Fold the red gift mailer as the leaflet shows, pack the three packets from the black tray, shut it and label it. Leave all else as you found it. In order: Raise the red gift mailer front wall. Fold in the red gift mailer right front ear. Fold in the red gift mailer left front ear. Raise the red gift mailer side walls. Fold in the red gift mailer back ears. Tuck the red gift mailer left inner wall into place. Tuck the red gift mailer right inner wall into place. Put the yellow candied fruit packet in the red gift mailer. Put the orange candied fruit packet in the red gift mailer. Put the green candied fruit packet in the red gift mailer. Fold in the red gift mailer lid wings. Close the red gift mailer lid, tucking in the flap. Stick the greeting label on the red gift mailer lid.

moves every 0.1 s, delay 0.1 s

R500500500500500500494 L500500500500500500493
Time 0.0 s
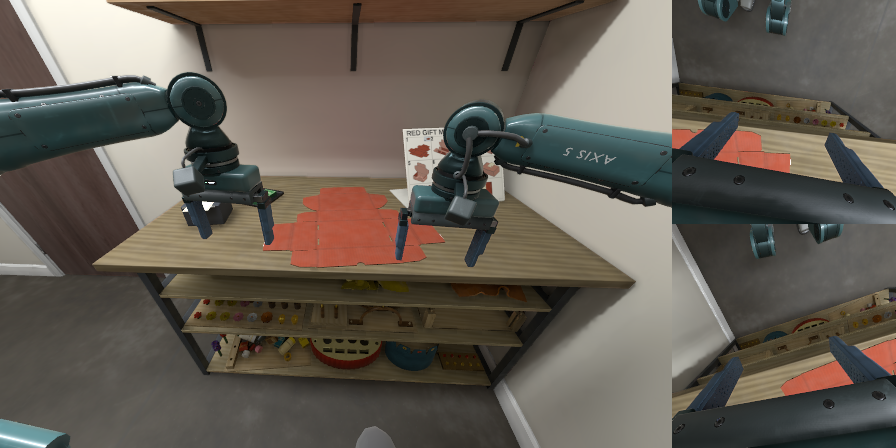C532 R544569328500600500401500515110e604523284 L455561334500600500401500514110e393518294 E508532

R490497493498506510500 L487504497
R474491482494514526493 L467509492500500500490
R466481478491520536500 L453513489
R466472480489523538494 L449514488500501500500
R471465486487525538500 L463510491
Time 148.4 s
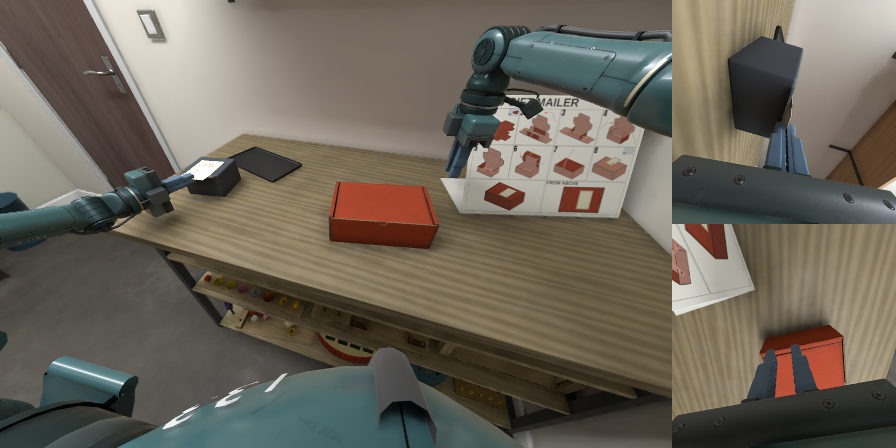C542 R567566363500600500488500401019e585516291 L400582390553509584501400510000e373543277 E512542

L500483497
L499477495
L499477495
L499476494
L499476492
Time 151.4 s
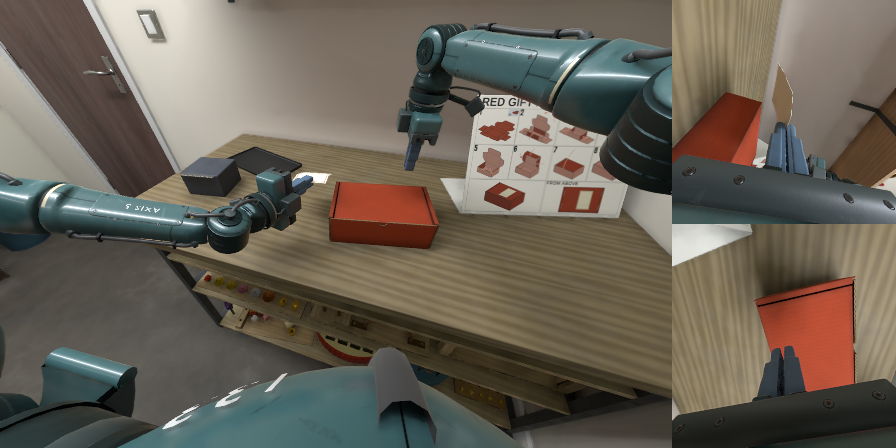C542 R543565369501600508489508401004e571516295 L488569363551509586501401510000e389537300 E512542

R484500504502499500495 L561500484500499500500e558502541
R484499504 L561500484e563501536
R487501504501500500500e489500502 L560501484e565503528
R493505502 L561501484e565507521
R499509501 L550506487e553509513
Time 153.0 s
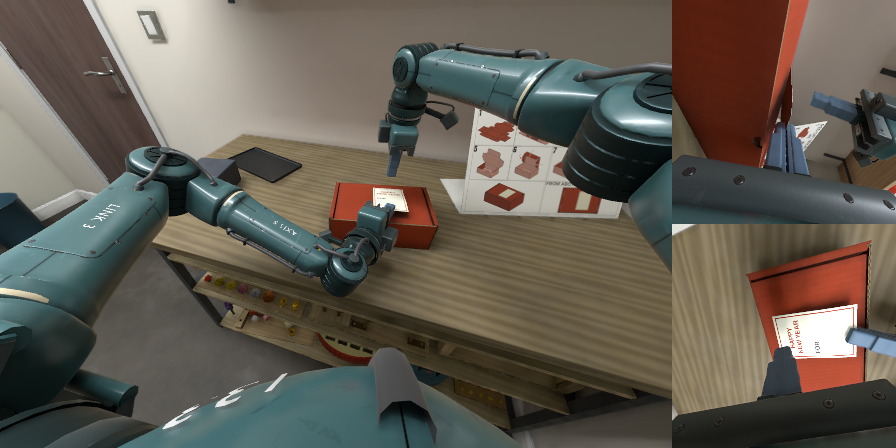C542 R535572371501599510490510401000e566519297 L531578351550509586501400510000e437545324 E512542

R500535497 L500500502
R499525499
R499514500
R500510500
R501509500 L500499499499500500510
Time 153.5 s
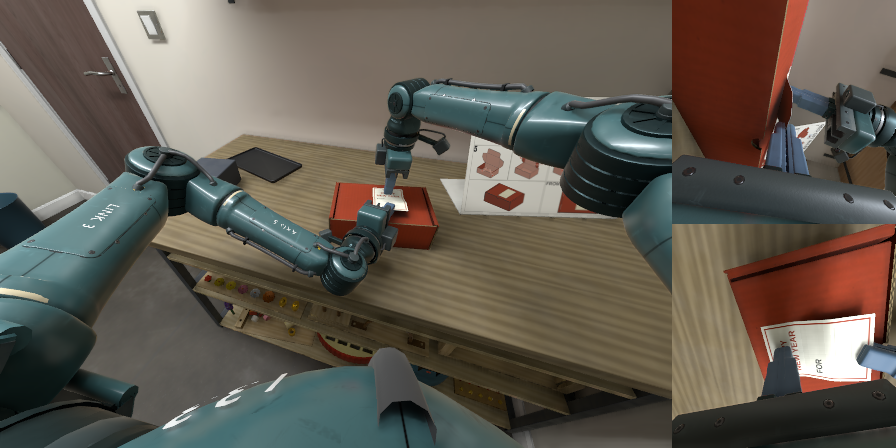C542 R535583371501599511490511401000e569524298 L531578352550509586501400510000e436545324 E512542

L500497498
L498495494
L493497489e497496500
R500504500e498498499 L486499485500500500505
R500494500 L476499482
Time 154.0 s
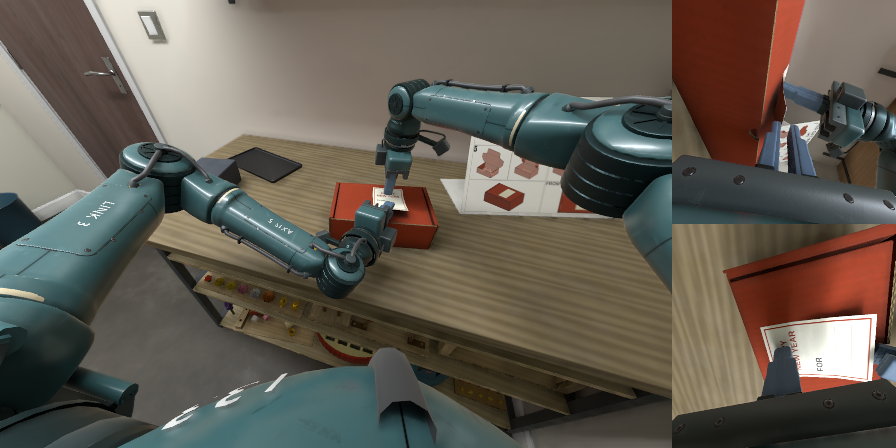C542 R535583371501599511490511401000e568523298 L528577347550510586501401511016e434544324 E512542

R500489491 L469496480501499500505
R498490473 L466496479
R497498467 L473497483500500500500
R498507480 L487499492
R499512495 L497500499
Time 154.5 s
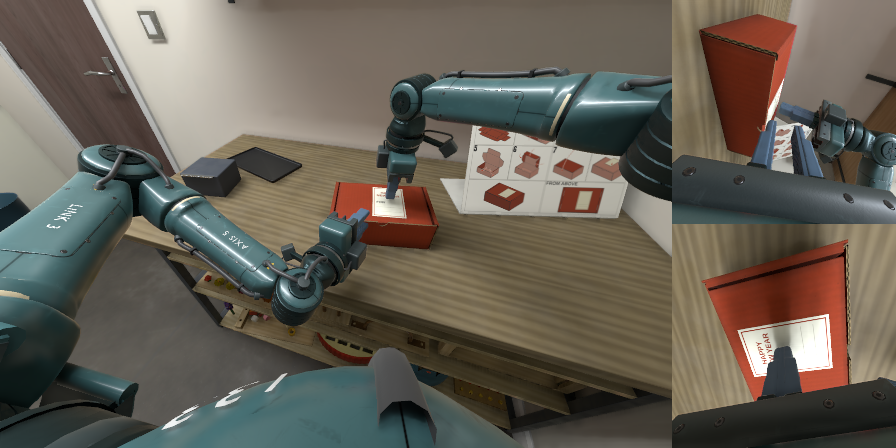C542 R534581361501599511490511401000e577518295 L514575338550510586501401511021e423544322 E512542

R501513500
R500505500
R500494500
R499488491e503488495
R497490473e514481489
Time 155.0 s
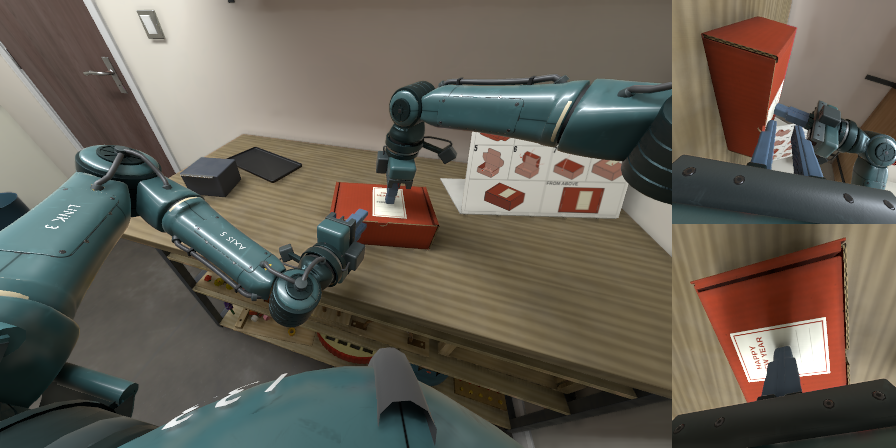C542 R534582360501599510490510401000e577519294 L514575338550510586501401511021e423544321 E512542

R497499467
R499507481
R500512495
R500513500
R500510500
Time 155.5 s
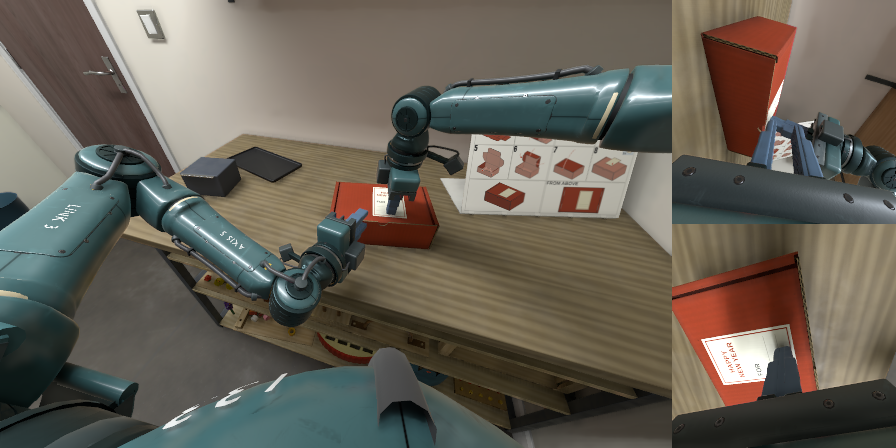C542 R533583351501599511490511401000e583514291 L514575338550510586501401510021e423544322 E512542

R500508500
hold
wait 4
L500501502
hold
hold
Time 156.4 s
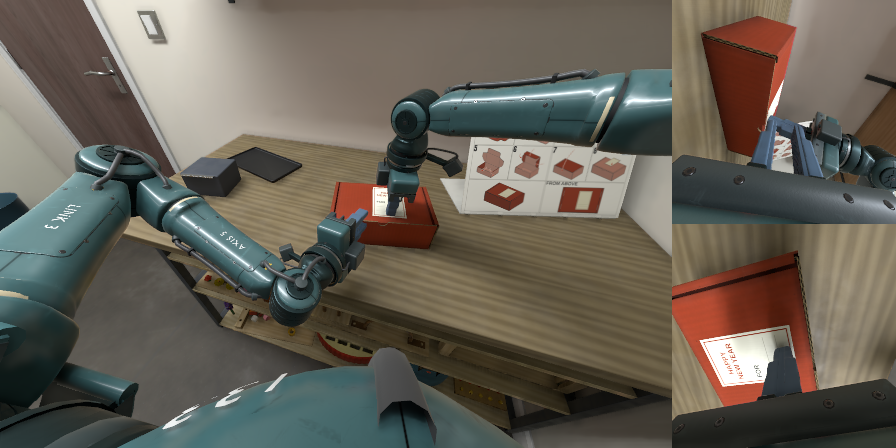C542 R533583351501599511490511401000e583515292 L514575338550509586501401510021e423544322 E512542

hold
R502489499 L500493501504500500505e503494501
R506471497499500500510 L500485501509500499510
R517465492 L500481500511500499500
R529472485500500500518e526484480 L500483500510500499500
R537481482e532486476 L501489500506500499500
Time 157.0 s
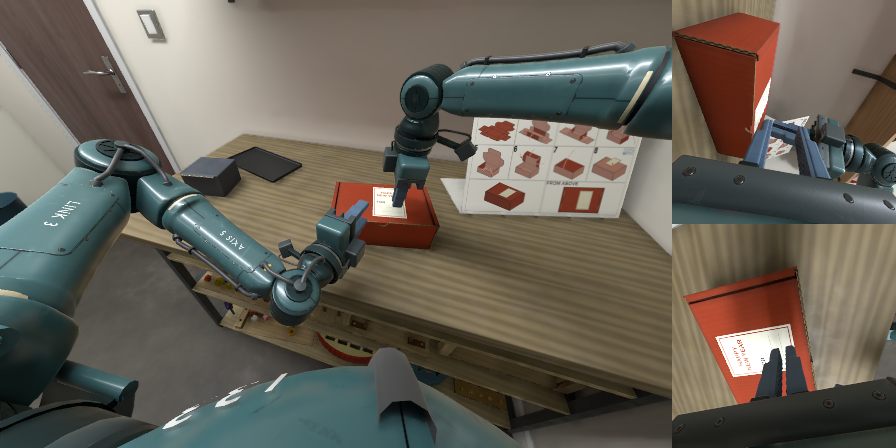C542 R536574349501599510490510401010e586511288 L514570338550500587500400500031e424542322 E512542

R539485480500500500511e533491475
R539486480e533495474
R536487481e529497475
R523492488
hold
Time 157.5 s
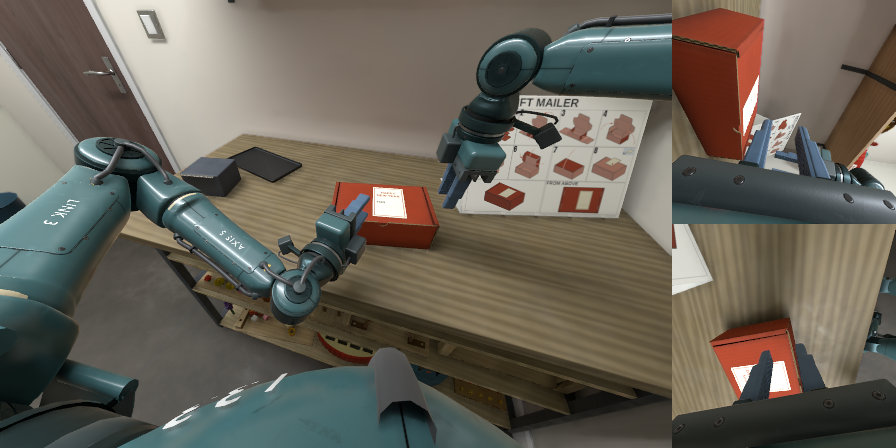C542 R556565339500599511490511401030e604506275 L514567338550495586499400495031e424541322 E512542

hold
hold
L500500500
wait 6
R499500500
hold
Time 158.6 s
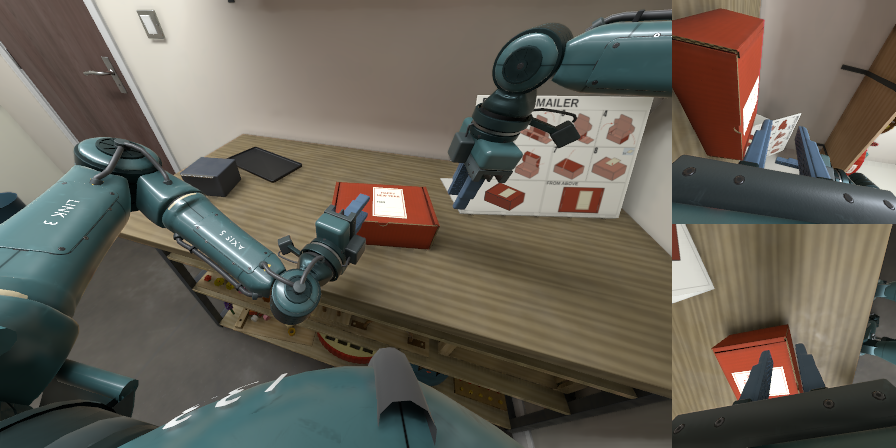C542 R558565337501599510490510401030e605506273 L514567338550495586499400495031e424541322 E512542

hold
hold
hold
hold
hold
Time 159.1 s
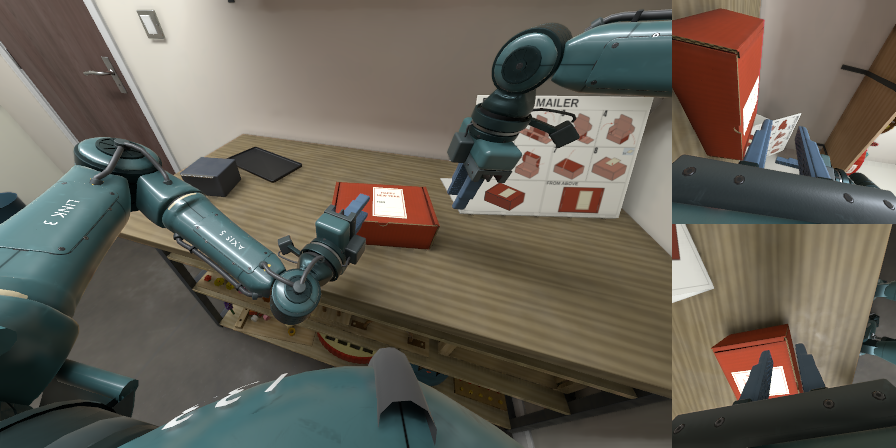C542 R558565337501599510490510401030e605506273 L514567338550495586499400495031e424541322 E512542

hold
hold
hold
hold
hold
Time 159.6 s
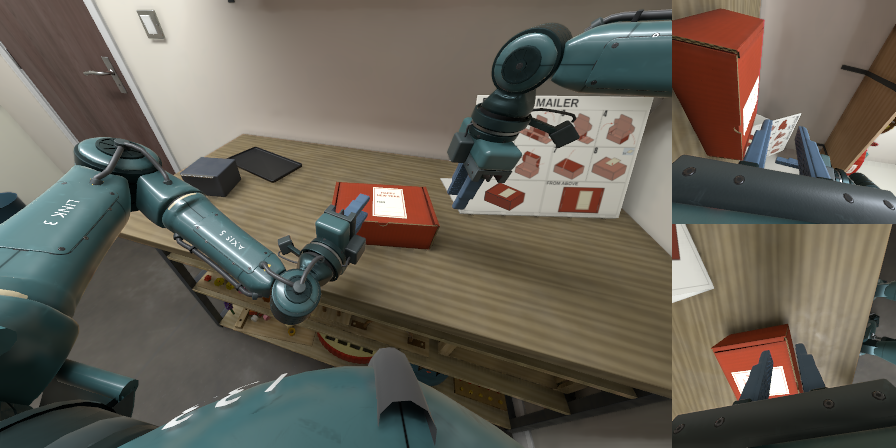C542 R558565337501599510490510401030e605506273 L514567338550495586499400495031e424541322 E512542

done
